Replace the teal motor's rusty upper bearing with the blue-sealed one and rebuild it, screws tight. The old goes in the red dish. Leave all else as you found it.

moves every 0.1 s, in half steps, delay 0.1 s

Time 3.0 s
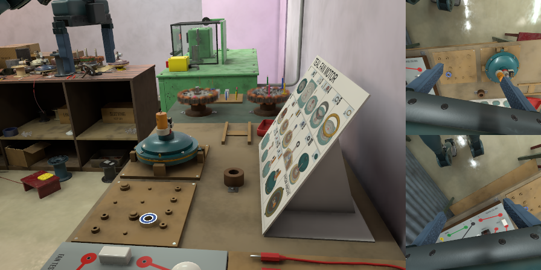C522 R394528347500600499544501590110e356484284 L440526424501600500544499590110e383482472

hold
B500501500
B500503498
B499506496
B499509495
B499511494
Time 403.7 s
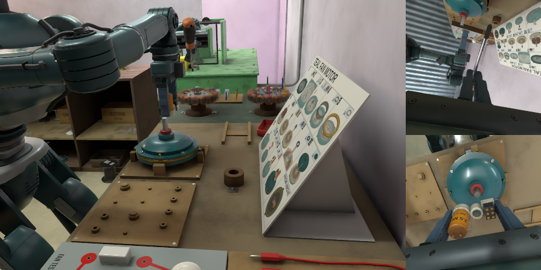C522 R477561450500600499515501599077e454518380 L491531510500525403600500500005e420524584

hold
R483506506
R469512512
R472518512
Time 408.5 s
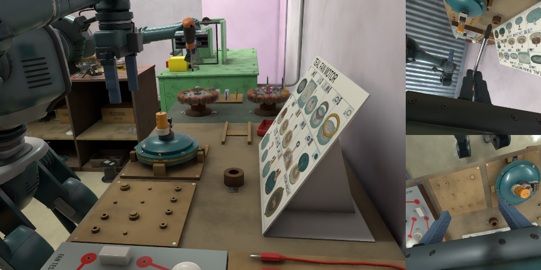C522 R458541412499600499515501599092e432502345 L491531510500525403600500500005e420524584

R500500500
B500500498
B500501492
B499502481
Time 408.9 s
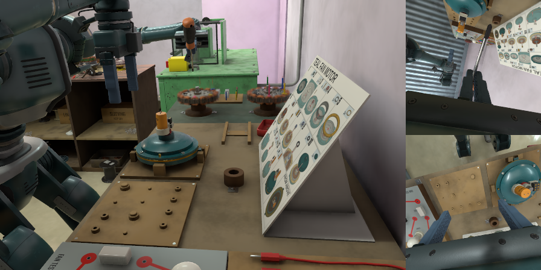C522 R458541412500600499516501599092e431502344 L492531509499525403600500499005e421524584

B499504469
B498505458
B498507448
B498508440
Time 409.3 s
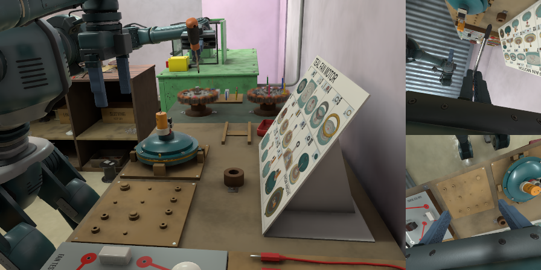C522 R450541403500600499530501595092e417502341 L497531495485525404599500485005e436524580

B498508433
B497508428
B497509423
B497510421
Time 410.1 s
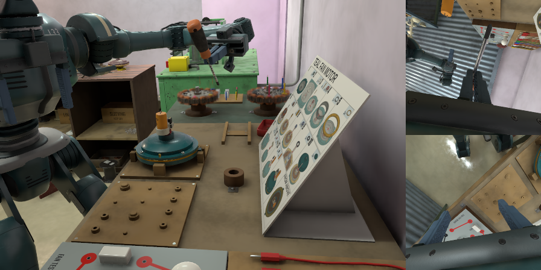C522 R420541384499600499569501573092e363502342 L502531445445525421582500443005e484524549

B498508436
B498507444
B498506452
B499505462
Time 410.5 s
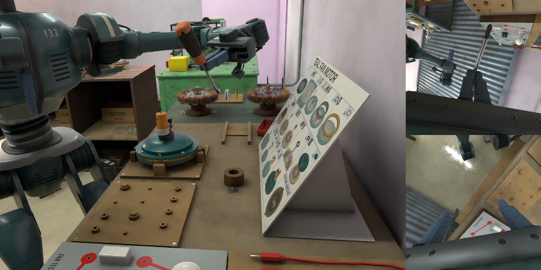C522 R408541381499600500578501562092e343502349 L499531429434525429573500431005e498524532

B499503473
B499501485
hold
hold
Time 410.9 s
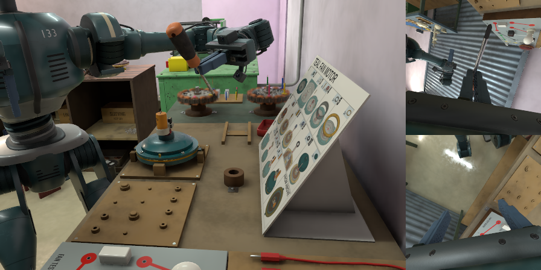C522 R404541380499600500582501558092e337502352 L497531424430525433569500428005e502524526

hold
hold
hold
L509506520510494495500
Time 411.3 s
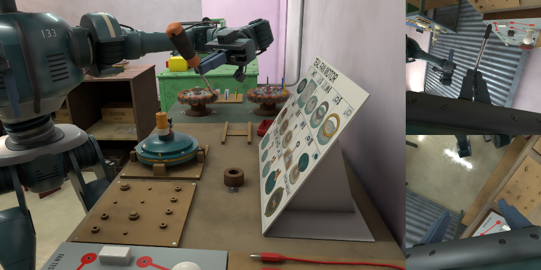C522 R404541380499600500582501558092e337502352 L497531424430525433569500428005e501524527

L519512540521490490500
L526514554527488487500
L526518557528486485500
L529520560529486484500
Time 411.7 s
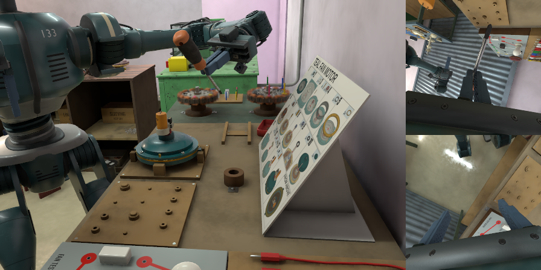C522 R404541380499600500582501558092e337502352 L502534434439543433576506435005e497521534

L530518561531486485500
L530518561531486485500
L529518563531486485500
L529518563531486485500
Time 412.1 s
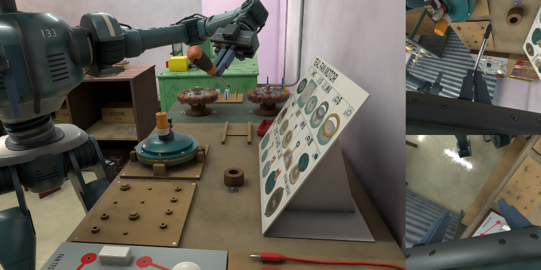C522 R404541380499600500582501558092e337502352 L508538448452564439583510445005e493518541

L530516564531484485500
L530516564529484484500
L530516564529486484500
L530516564531486485500
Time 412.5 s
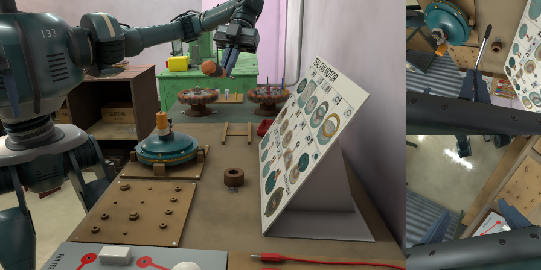C522 R404541380499600500582501558092e337502352 L515542461467581451590511458005e488515546

L530516564531486485500
L529516566531486485500
L529514566531486485500
L529514566531484485500
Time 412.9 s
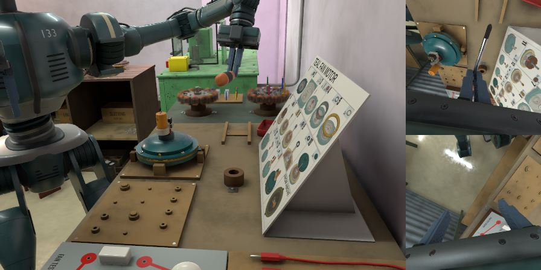C522 R404541380499600500582501558092e337502352 L521545476481593468595509470005e485513549

L529514566531484485500e486492512
L529512566529486484500e488494510
L529512566529486484500
L526510560527488487500
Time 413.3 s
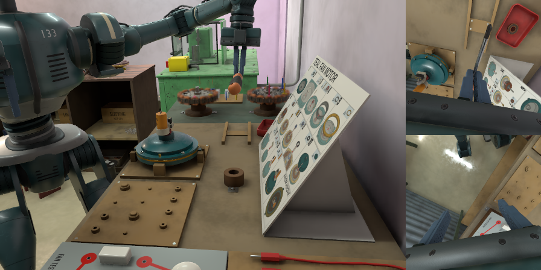C522 R404541380499600500582501558092e337502352 L527548490495599488598503483005e482511551

L520508549522482491500
L512504528515450495500
L505502510506416500500
L500500500500400500500
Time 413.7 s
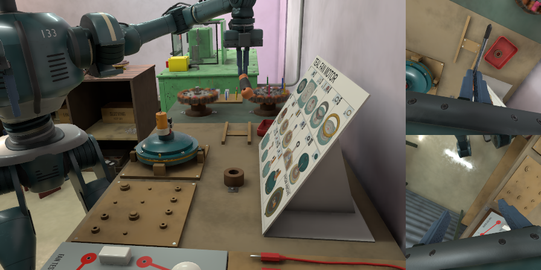C522 R404541380499600500582501558092e337502352 L530549497500600499596500528005e481509551

L500500500500396500500
L499500499500394500500e500500500
L500500500499394501500
L500500500499396501500
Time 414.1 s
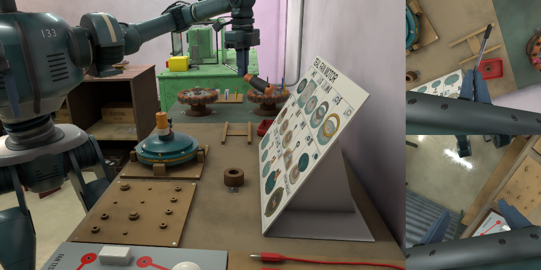C522 R404541380499600500582501558092e337502352 L530549497500600499557501582005e480508552

L500500500500396503500
L499498499501394501500
L500498500500394500500
L500500500500394500500
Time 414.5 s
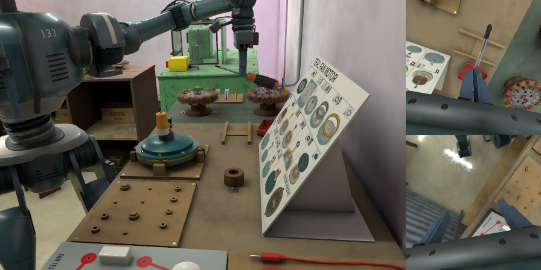C522 R404541380499600500582501558092e337502352 L530549497500600499474501597005e480505552

L500500500500394500500
L500500500501394501500
L503500503500402500500
L521502509503434494500e504498496
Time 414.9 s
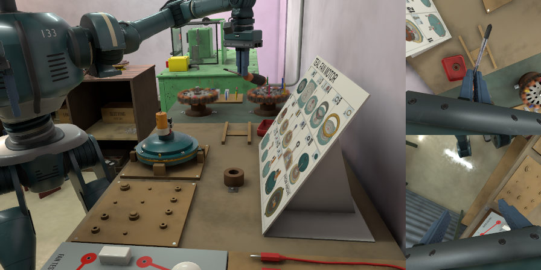C522 R404541380499600500582501558092e337502352 L530549497501600499416501554005e479503551

L544504517507466490500e514508491
L569508526512480484500
L586508534515480478500
L592508537516478477500
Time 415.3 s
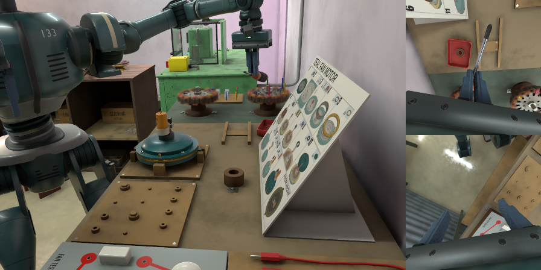C522 R404541380499600499582501558092e337502352 L543550502510599508409506542005e483504549

L594508540516478477500
L594508540518478478500
L593506538518478478500
L593506538516478477500
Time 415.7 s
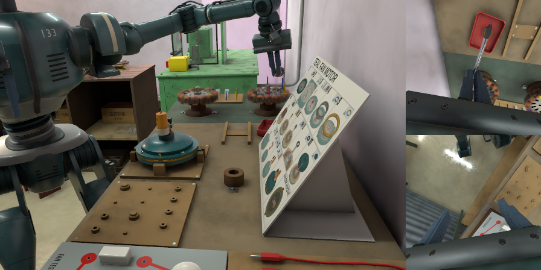C522 R404541380499600499582501558092e337502352 L563552511523595522405517527005e491510542

L589506537516480477500
L572506532515484481500
L552504521511488486500
L527500512
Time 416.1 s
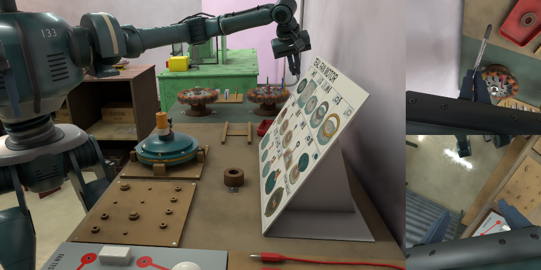C522 R404541380499600500582501558092e337502352 L578553518531588535405527517005e497520534

L510498504503498497500
hold
hold
hold
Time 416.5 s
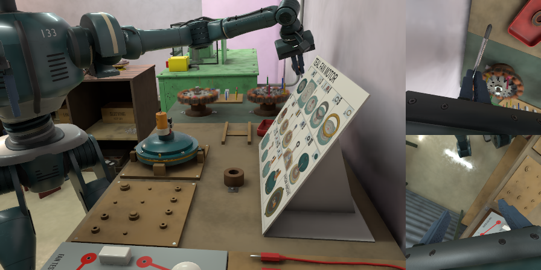C522 R404541380499600500582501558092e337502352 L580553518532588536405528516005e498521533

hold
hold
L499498501
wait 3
L506520506
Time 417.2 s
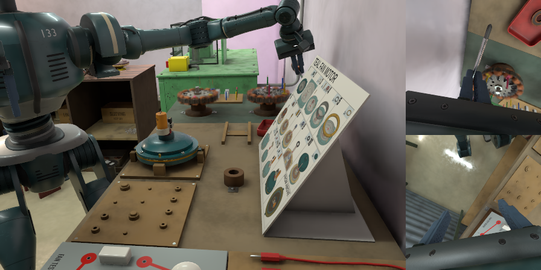C522 R404541380499600500582501558092e337502352 L580553518532588536405528516005e498521534

L512542514
L518564522
L522580526
L523588528
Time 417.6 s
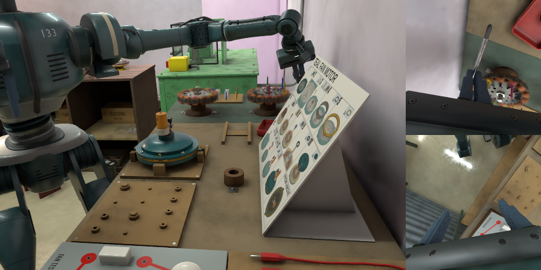C522 R404541380499600500582501558092e337502352 L584568523532588536405528516005e498521534

L525592529
L523590530500500500500
L522588529
L520580525
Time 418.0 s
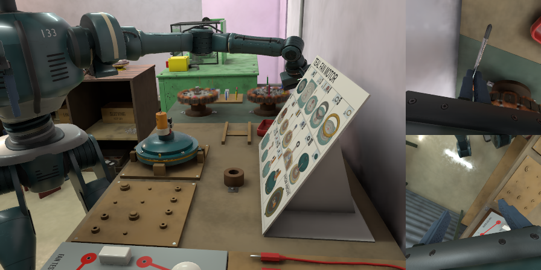C522 R404541380499600500582501558092e337502352 L589587530532588536405527516005e499528530

L519566521
L513544515
L509524508
L503508503
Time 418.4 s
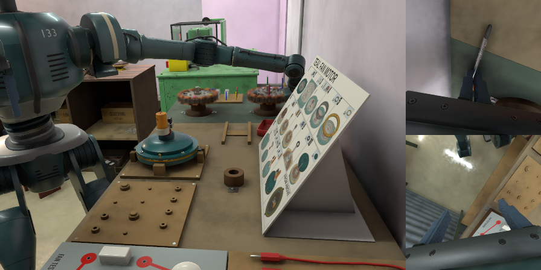C522 R404541380499600500582501558092e337502352 L591596533532588536405528516005e501535525

L501504501
L500504500
hold
L500502500
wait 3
L501502501500500500515
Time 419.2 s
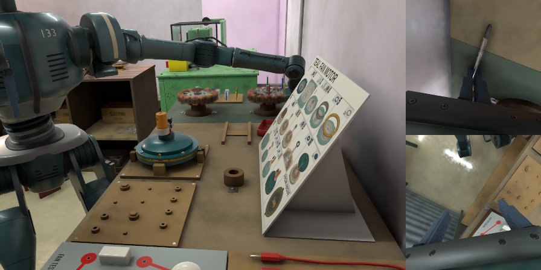C522 R404541380499600500582501558092e337502352 L591596533532588536405528516005e501535525

hold
hold
hold
L499500499
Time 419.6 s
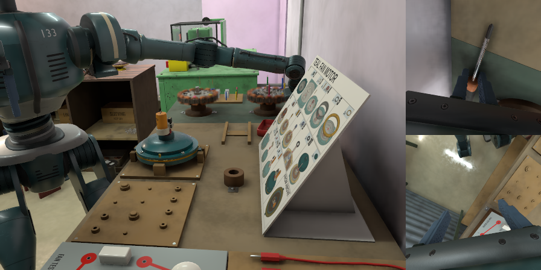C522 R404541380499600500582501558092e337502352 L592596533532588536405528516020e501535525

L493486493
L485464483
L477436475
L469416468
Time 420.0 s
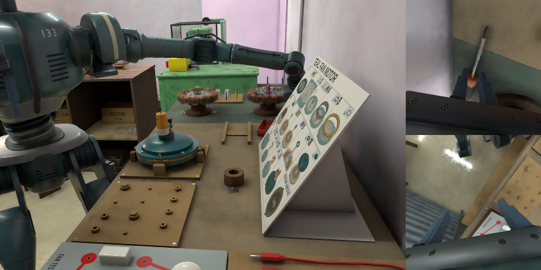C522 R404541380499600500582501558092e337502352 L589588529532587536405528517020e500530529

L468404464
L468402464
L465404467
L461406471499498501540
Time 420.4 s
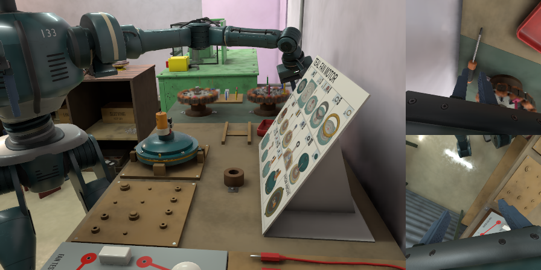C522 R404541380499600500582501558092e337502352 L580566521532587536405528516020e497519535

L458422480499498501540
L454442487499500501540
L450458494500500500540
L446466499500500500532
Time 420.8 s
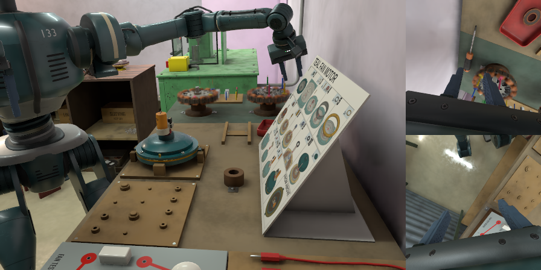C522 R404541380499600500582501558092e337502352 L570554518532588536405528516051e492509540

L442470500e464456529
L438472502e460462531
L442476503
L451480503
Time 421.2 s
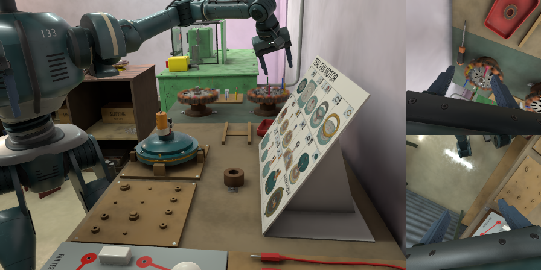C522 R404541380499600500582501558092e337502352 L558548519532588536405528516070e484500547

L470488502
hold
L500500500
hold
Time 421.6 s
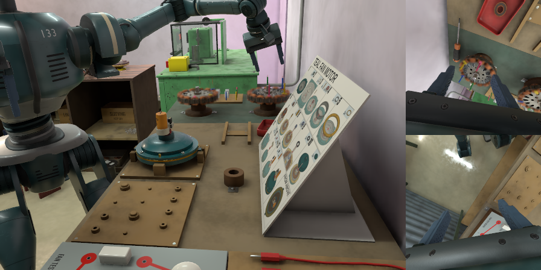C522 R404541380499600500582501558092e337502352 L555547519532588536405528516070e481498548

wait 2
L501500499
hold
L501500499
hold
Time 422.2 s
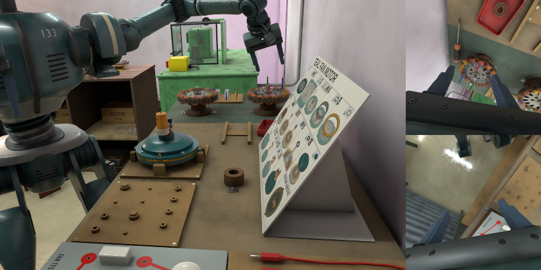C522 R404541380499600500582501558092e337502352 L555547519532588536405528516070e481498548

hold
hold
hold
hold
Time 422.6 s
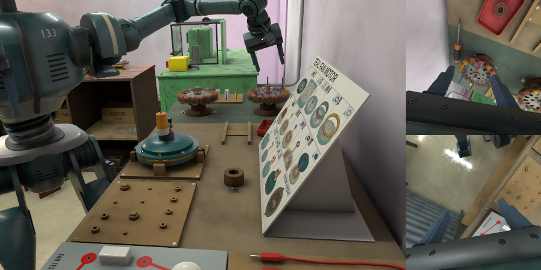C522 R404541380499600500582501558092e337502352 L555547519532588536405528516070e481499548

hold
hold
hold
hold
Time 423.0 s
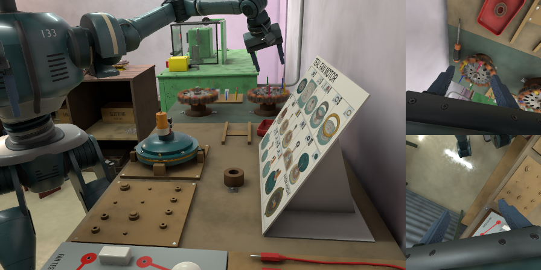C522 R404541380499600500582501558092e337502352 L555547519532588536405528516070e481499548

done
